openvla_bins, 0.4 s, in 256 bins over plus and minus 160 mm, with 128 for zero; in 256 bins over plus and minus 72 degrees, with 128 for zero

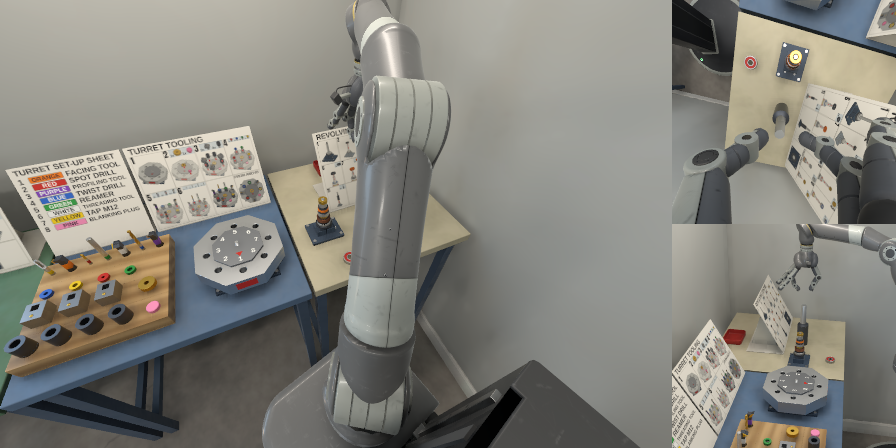R 74 -246 772, 1 69 72, -56 -60 57, 40, tips 0 -33 176, 30 116 165, 0 30 178, -30 123 159. Base. Head -37 46. Camera 1584, 0 -69 -72

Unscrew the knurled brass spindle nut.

109 150 139 129 174 178 67 128 128 128 128 128 128 128 128 128 128 128 128 128 128 128 128 128
